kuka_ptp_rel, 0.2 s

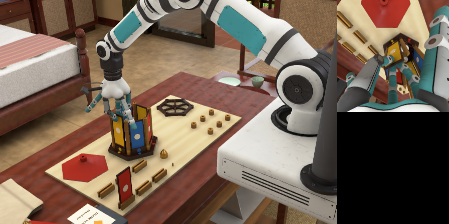R joints 1 55 75 1 50 88, 688 -4 174, 0 1 -100, 2 -100 -1, 5, tips 0 -9 147, 109 -36 133, 7 9 147, -7 8 147, -109 -36 133. Torso joints 759. Base. Camera -240 844 875, 56 -67 -49, -78 -62 -4

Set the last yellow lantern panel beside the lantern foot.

PTP_REL {A1 0.30, A2 0.24, A3 -0.15, A4 -0.01, A5 -0.09, A6 -0.30}
GRIP(0.0)
